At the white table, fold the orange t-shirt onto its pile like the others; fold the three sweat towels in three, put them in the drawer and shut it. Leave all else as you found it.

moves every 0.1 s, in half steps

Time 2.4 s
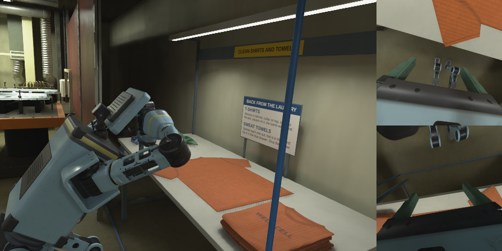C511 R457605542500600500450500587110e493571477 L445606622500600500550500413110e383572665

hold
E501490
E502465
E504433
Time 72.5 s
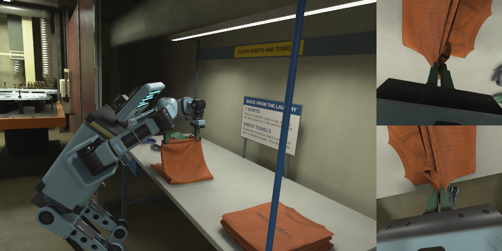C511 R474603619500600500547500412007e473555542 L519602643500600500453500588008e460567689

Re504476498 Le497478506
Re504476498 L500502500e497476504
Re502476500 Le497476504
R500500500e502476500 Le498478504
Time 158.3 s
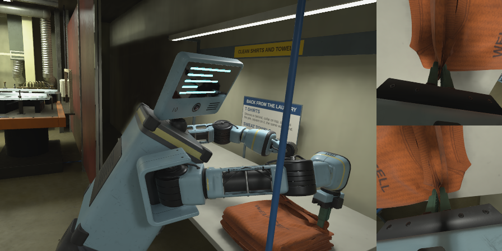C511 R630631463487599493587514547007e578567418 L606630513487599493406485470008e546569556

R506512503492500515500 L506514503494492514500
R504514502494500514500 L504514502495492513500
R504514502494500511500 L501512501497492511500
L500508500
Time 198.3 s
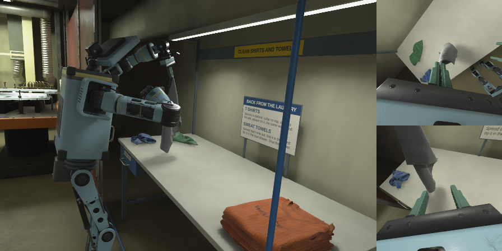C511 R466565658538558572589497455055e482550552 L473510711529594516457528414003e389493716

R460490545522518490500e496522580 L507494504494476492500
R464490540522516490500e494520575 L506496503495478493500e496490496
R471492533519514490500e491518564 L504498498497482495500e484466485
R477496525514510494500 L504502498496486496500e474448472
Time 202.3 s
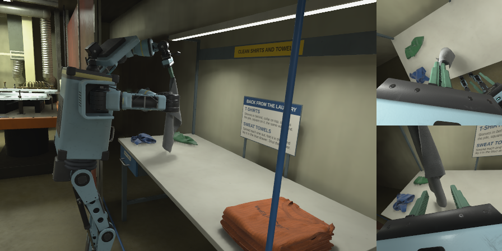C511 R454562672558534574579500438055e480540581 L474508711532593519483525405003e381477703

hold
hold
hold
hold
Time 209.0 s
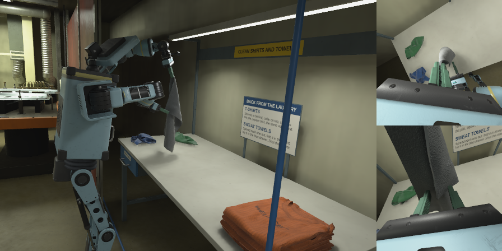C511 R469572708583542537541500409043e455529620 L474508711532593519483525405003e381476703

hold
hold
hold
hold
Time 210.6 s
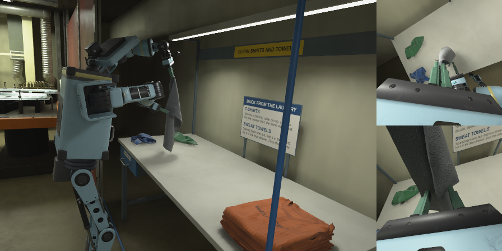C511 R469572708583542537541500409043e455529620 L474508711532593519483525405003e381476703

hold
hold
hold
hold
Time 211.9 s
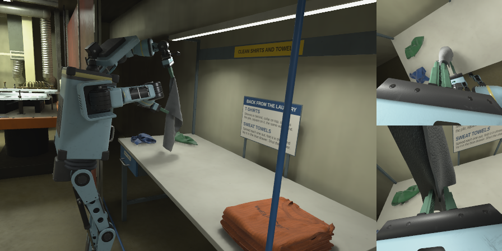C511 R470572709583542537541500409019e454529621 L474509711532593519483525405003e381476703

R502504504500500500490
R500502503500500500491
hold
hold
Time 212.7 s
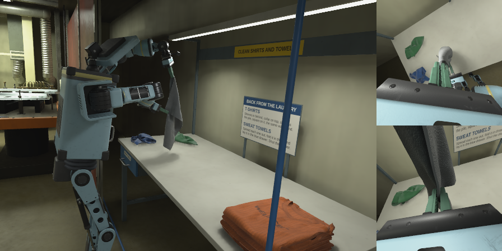C511 R470573710583542537541500409007e454530621 L474509711532593519483525405003e381476703

hold
hold
hold
R492494485497492503500
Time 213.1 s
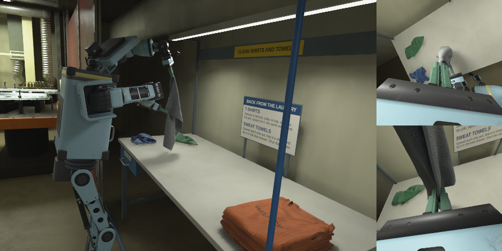C511 R470573710583542537541500409007e454530621 L474509711532593519483525405003e381476703

R483486471496482504500
R478480462497476506500
R478478459496474507500
R483478458493470507500
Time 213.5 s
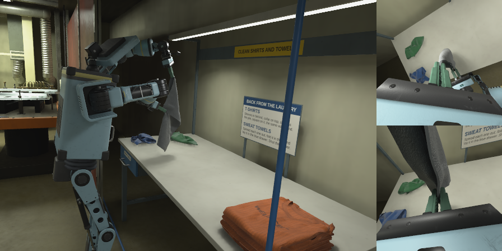C511 R465568701572547550557500418007e462525612 L474508711532593518483525405003e381476703

R491476462493468507500
R498480460491468508500e543470428
R502480462491468508500e537470429
R505480464491468508500
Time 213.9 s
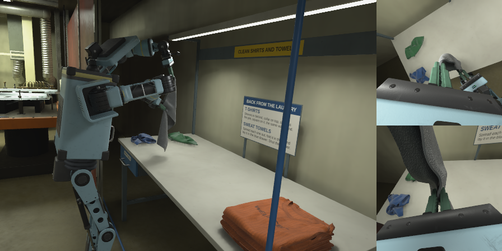C511 R464564693556555562575499434007e471518597 L474509711532593518483525405003e381477703

R505480464491470508500
R505482467489470506500
R508484470489472506500
R508486473492476506500
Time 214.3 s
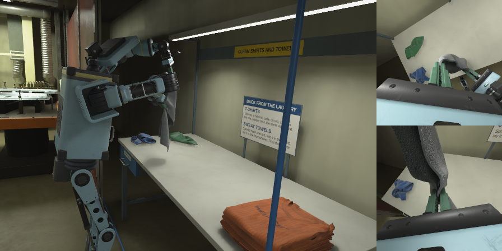C511 R466560686539562568587499451007e477515582 L474508711532593518483525405003e381476703

R509488478495480506500
R505494488497488503500
hold
hold
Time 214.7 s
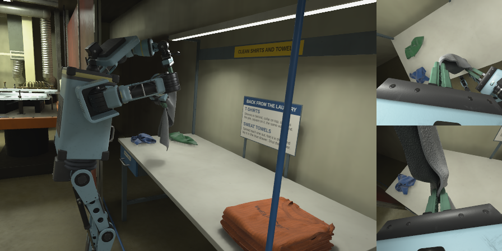C511 R466559683533564570590500457007e478515575 L474508711532593519483525405003e381477703

hold
hold
hold
R498504509501506499500
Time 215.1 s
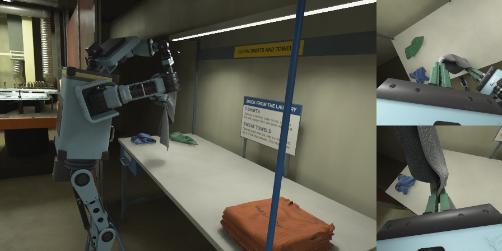C511 R466559684534564569590500457007e478515575 L474508711532593519483525405003e381477703

R494510519505516497500
R492516527508522494500
R493516532508526494500e482506562
R495518533509530492500e476506569
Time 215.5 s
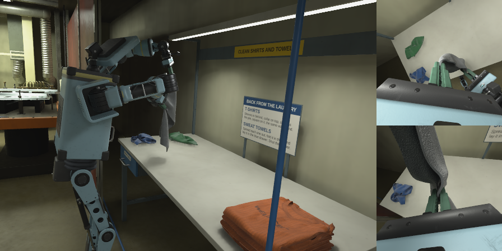C511 R465562689545559566583499444007e476516586 L474508711532593519483525405003e381477703

R496518534509530492500
R496516537509532492500
R499518537509532492500
R499518537511532491500
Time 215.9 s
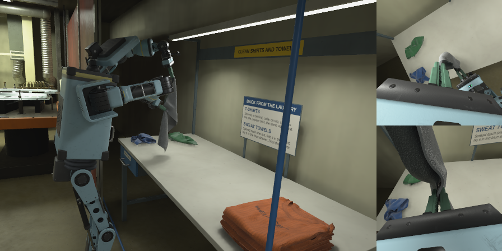C511 R465566696563552558568499427007e469520601 L474508711532593519483525405003e381477703

R501518535509532492500
R503516535507530493500
R505516534504528493500
R506514529504526493500
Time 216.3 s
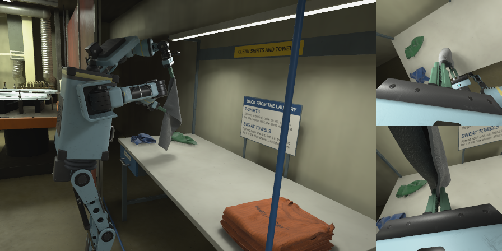C511 R466570705579544543548499412007e460526615 L474508711532593519483525405003e381477703

R507510525504522496500
R505506515503512497500
hold
R501500499
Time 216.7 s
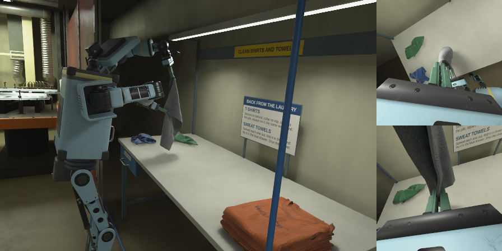C511 R467571708583542537541500409007e454529621 L474508711532593519483525405003e381477703

hold
R500500500500502500520
hold
hold
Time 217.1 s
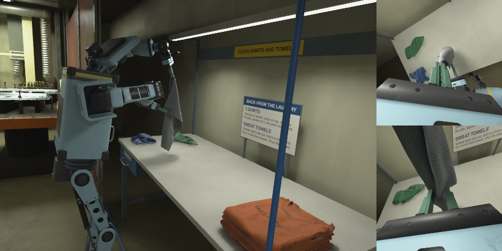C511 R467571708583542537540500408027e454529621 L474509712532593518483525405003e381477703

hold
hold
hold
hold
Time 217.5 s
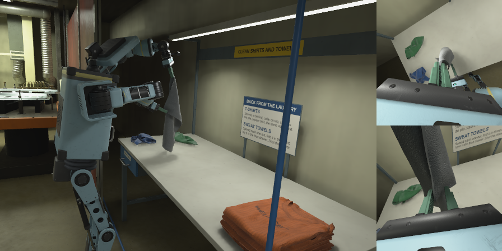C511 R467571708583542537540500408027e454529621 L474509711532593519483525405003e381477703

hold
hold
hold
hold
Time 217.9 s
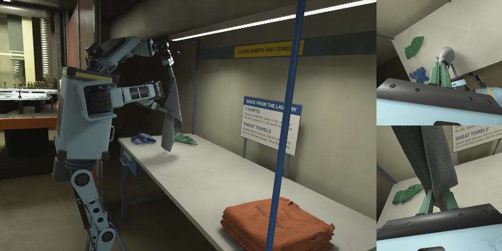C511 R467571708583542537540500408027e454529621 L474509711532593519483525405003e381477703

hold
hold
hold
hold
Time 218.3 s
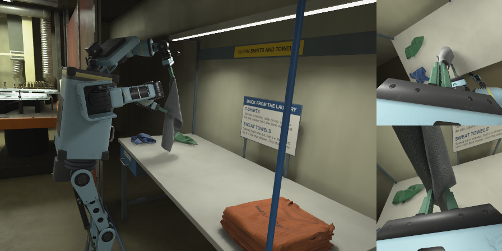C511 R467571708583542537540500408027e454529621 L474508711532593519483525405003e381477703

hold
hold
hold
hold
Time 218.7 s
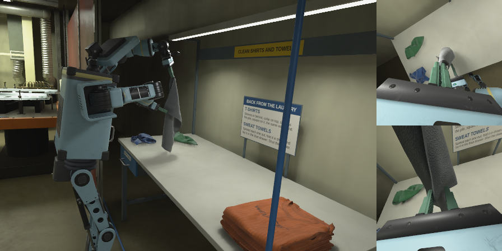C511 R467571708583542537540500408027e454529621 L474508711532593519483525405003e381477703

hold
hold
hold
hold
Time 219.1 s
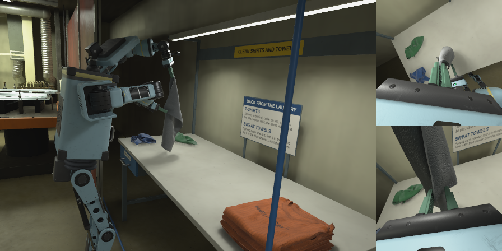C511 R467571708583542537540500408027e454529621 L474508711532593519483525405003e381477703

hold
hold
hold
hold
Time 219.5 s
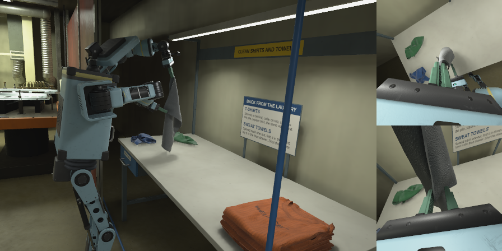C511 R467571708583542537540500408027e454529621 L474508711532593519483525405003e381477703

hold
hold
hold
hold
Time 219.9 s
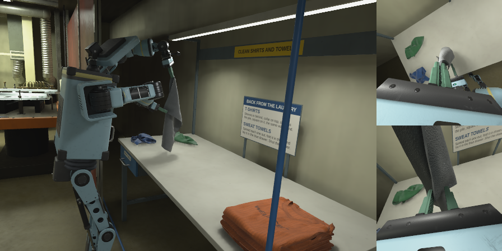C511 R467571708583542537540500408027e454529621 L474508711532593519483525405003e381477703

hold
hold
hold
hold
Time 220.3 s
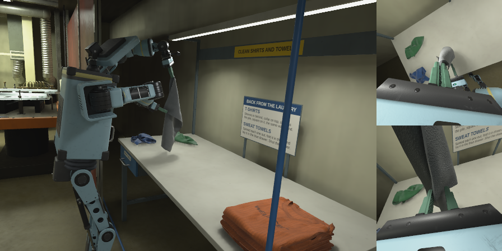C511 R467571708583542537540500408027e454529621 L474508711532593519483525405003e381477703

hold
hold
hold
hold
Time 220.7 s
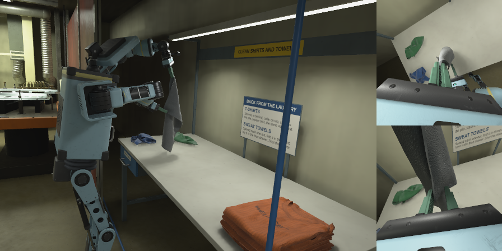C511 R467571708583542537540500408027e454529621 L474508711532593519483525405003e381477703

hold
hold
hold
hold
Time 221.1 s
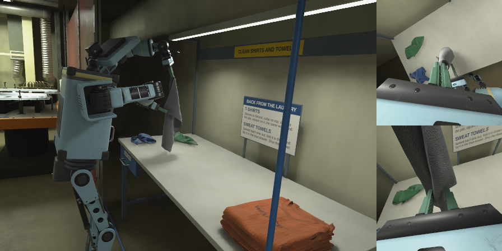C511 R467571708583542537540500408027e454529621 L474508711532593519483525405003e381477703

hold
hold
hold
hold
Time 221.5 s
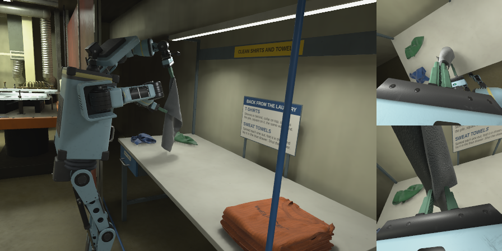C511 R467571708583542537540500408027e454529621 L474508711532593519483525405003e381477703

hold
hold
hold
hold
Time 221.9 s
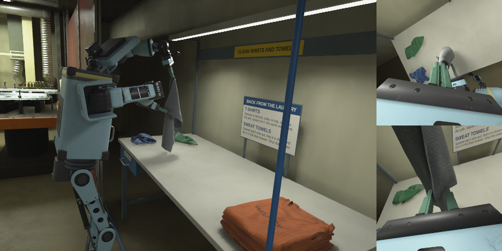C511 R467571708583542537540500408027e454529621 L474508711532593519483525405003e381477703

hold
hold
hold
hold
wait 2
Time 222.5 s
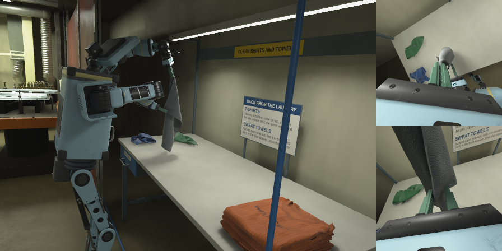C511 R467571708583542537540500408027e454529621 L474508711532593519483525405003e381477703

hold
hold
R500500500500500500495
R499500501
R500500503500500500494
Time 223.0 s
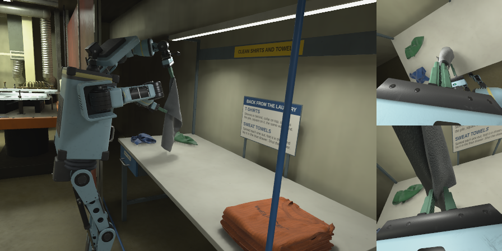C511 R467571708583542537540500408022e454529621 L474508711532593519483525405003e381477703

R499500504
R499500504500500500495
R497500503
R497500503500500500497
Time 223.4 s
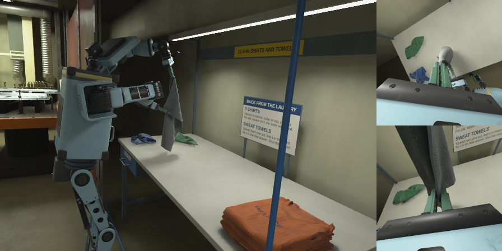C511 R466571708583542537540500408011e453529622 L474509711532593519483525405003e381477703

hold
R500500503
R499500504
hold
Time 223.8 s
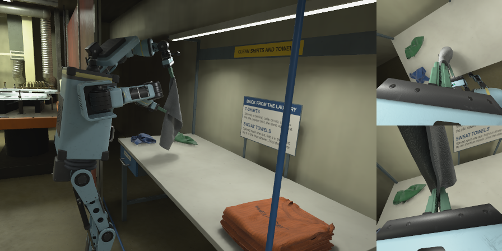C511 R466571709583542537540500408007e453529622 L474508711532593519483525405003e381477703

R499500501
hold
hold
hold
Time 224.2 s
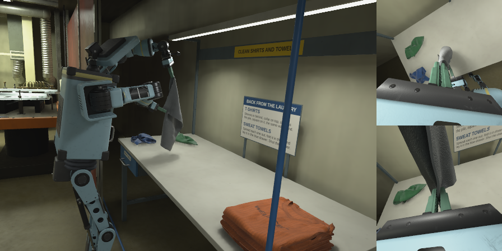C511 R466571709583542537540500409007e453529622 L474508711532593519483525405003e381477703

hold
hold
hold
hold
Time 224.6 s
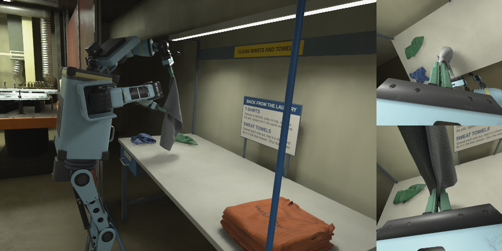C511 R466571709583542537540500409007e453529622 L474509711532593519483525405003e381477703

hold
hold
hold
hold
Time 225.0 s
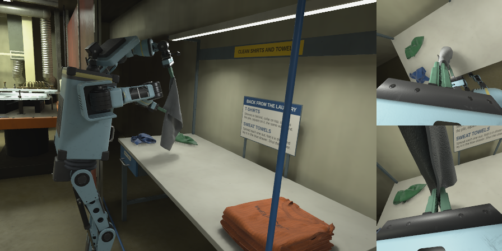C511 R466571709583542537540500409007e453529622 L474509711532593519483525405003e381477703

hold
hold
hold
hold
R500500500500500500517
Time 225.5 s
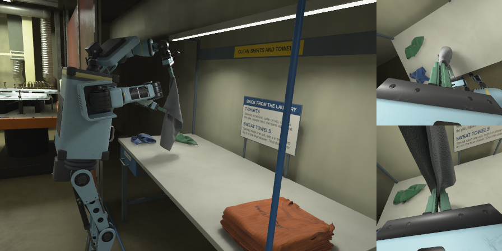C511 R466571709583542537540500409007e453529622 L474509711532593519483525405003e381477703

hold
hold
hold
hold
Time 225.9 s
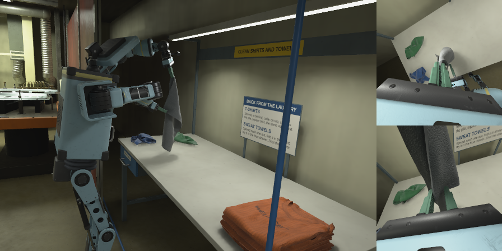C511 R466571709583542537540500409024e453529622 L474508711532593519483525405003e381477703

hold
hold
R496498499
R493498496
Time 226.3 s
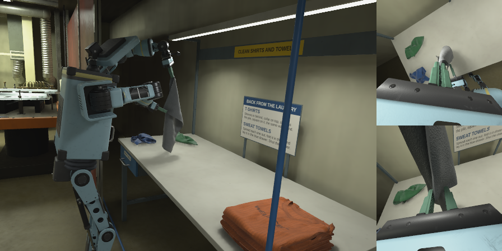C511 R466571709583542537540500408024e453529622 L474509711532593519483525405003e381477703

R490498496
R490500496
R493500496
hold
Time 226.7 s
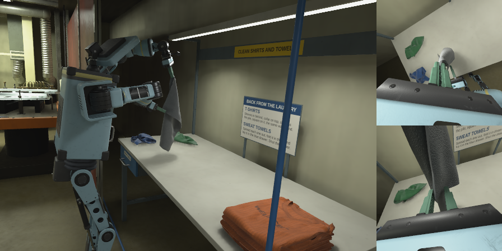C511 R464571709583542537540500409024e452529622 L474508711532593519483525405003e381477703

hold
hold
hold
hold
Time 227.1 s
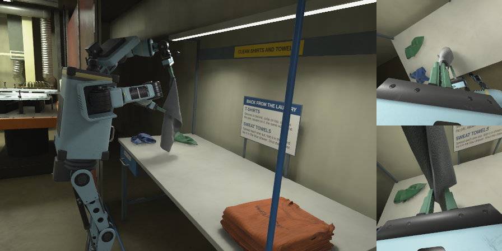C511 R464571708583542537540500409024e453529622 L474509711532593519483525405003e381477703

hold
hold
hold
hold
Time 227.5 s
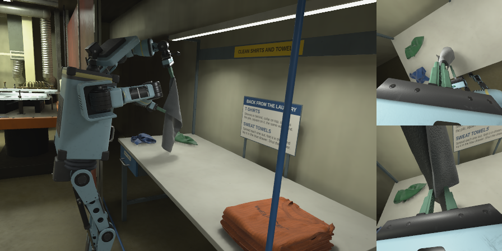C511 R464571708583542537540500409024e453529622 L474509711532593519483525405003e381477703

hold
hold
hold
hold
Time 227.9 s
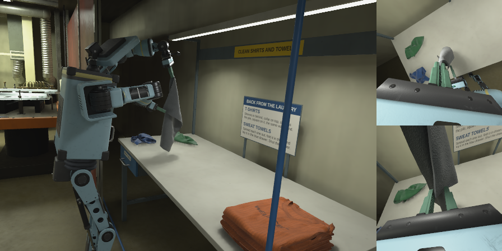C511 R464571708583542537540500409024e453529622 L474508711532593519483525405003e381477703

hold
hold
hold
hold
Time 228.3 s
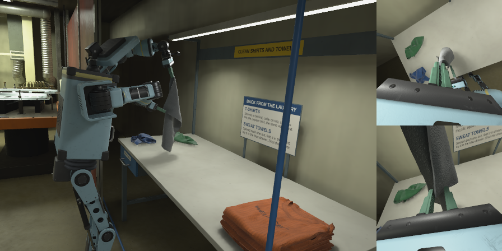C511 R464571708583542537540500409024e453529622 L474508711532593519483525405003e381477703

hold
hold
hold
hold
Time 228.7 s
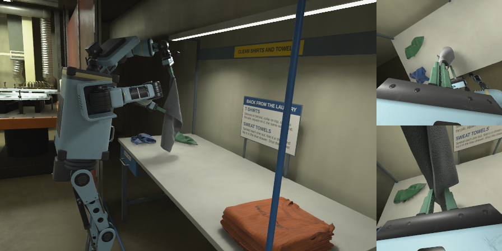C511 R464571708583542537540500409024e453529622 L474508711532593519483525405003e381477703

hold
hold
hold
hold
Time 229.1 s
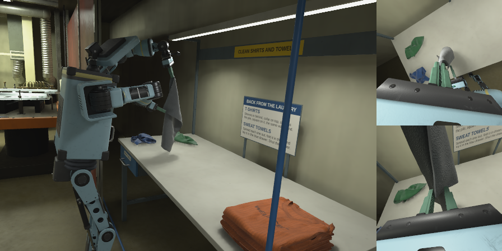C511 R464571708583542537540500409024e453529622 L474508711532593519483525405003e381477703

hold
hold
hold
hold
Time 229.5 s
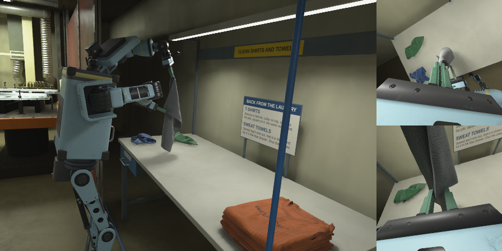C511 R464571708583542537540500409024e453529622 L474508711532593519483525405003e381477703

hold
hold
hold
hold
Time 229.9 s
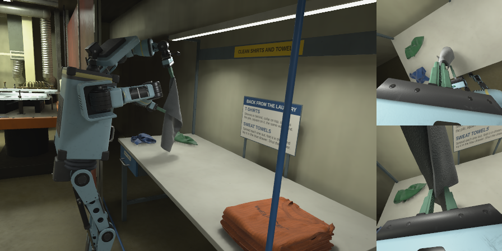C511 R464571708583542537540500409024e453529622 L474508711532593519483525405003e381477703

hold
hold
hold
hold
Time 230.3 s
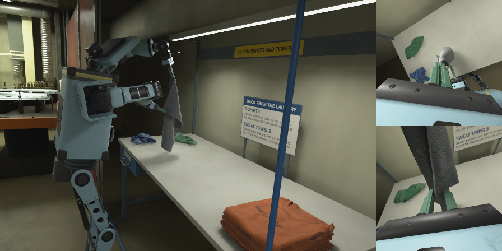C511 R464571708583542537540500409024e453529622 L474508711532593519483525405003e381477703

hold
hold
hold
hold
